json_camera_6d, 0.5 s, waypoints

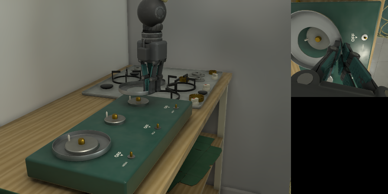R 21 -32 985, 1 95 32, 76 20 -62, 7. Camera 417, -1 -95 -32
{"arm": {"position": [0.021, -0.032, 0.985], "rotation": [0.648, -0.246, 0.720, 0.761, 0.197, -0.618], "gripper": 0.007}}

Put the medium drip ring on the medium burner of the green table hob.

{"arm": {"position": [0.022, -0.014, 0.994], "rotation": [0.649, -0.247, 0.720, 0.761, 0.199, -0.617], "gripper": 0.006}}
